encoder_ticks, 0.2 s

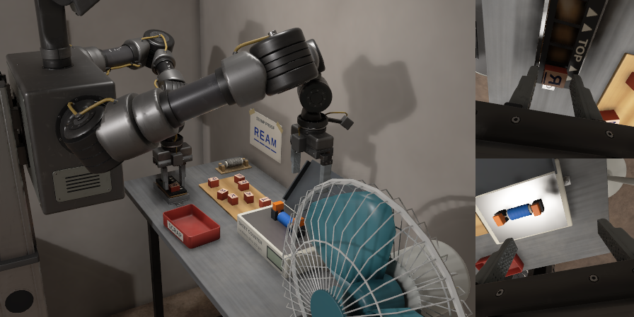R joints 120 31 -121 97 -72 23 153, 551 -271 244, 0 0 -100, 0 -100 0, 110. L joints 92 29 -115 130 -70 -14 101, 378 204 55, 0 0 -100, 100 4 0, 44. Torso joints 736. Camera -128 -1255 816, 41 82 -40, 90 -44 0
3411,2395,672,3152,1226,2314,3791,110,3100,2376,738,3530,1251,1892,3197,44,736

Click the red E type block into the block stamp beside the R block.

3412,2395,672,3151,1226,2315,3791,110,3162,2382,755,3530,1246,1964,3119,38,736
